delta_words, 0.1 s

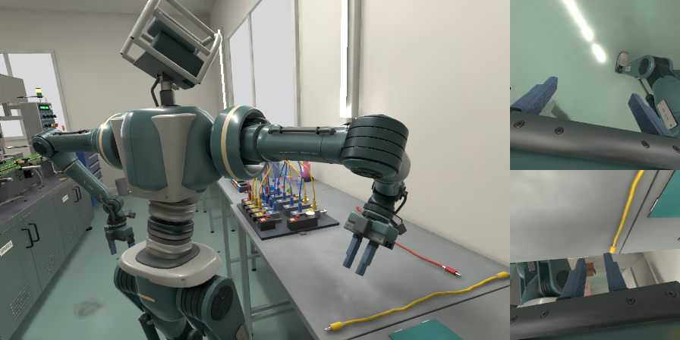R 217 388 595, -48 83 -28, 51 0 -86, 27. L -558 541 997, 1 100 -1, 88 -2 -47, 110. Base. Camera 1332, -1 22 97, 100 6 0

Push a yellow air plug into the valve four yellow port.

R left 13 down 14 near 49 tipnear 4 cw 12 tipleft 9 L right 0 B500500500
